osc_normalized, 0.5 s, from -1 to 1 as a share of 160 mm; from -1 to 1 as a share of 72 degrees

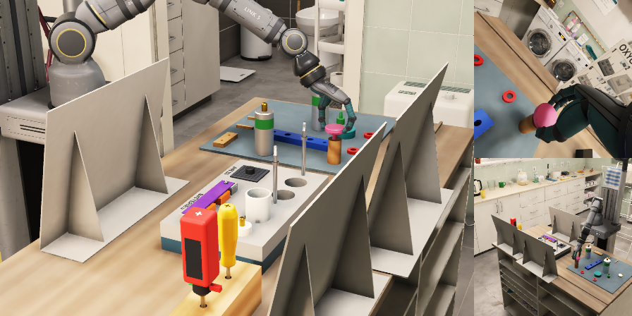R 624 221 100, 1 0 -100, 100 -1 1, 41, tips 13 11 105, 20 65 105, 5 64 105. Base. Camera 1126 -1283 689, -42 82 -39, 90 45 -1

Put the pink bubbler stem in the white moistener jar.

[-0.173, -0.399, 0.378, 0.003, 0.003, -0.063, 0.35, 0.000, 0.000, 0.000, 0.000, 0.000, 0.000, 0.000, 0.000, 0.000, 0.000, 0.000, 0.000]
